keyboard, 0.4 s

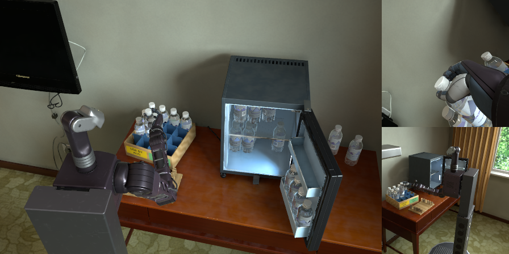R -248 1178 1455, -70 -2 71, 71 -4 70, 23, tips 12 22 104, 20 58 105, 5 56 105, -8 34 48, -18 34 43. Base. Camera 1425, -2 66 75, 100 3 0

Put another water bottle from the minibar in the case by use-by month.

> d1 f4 s1 x15
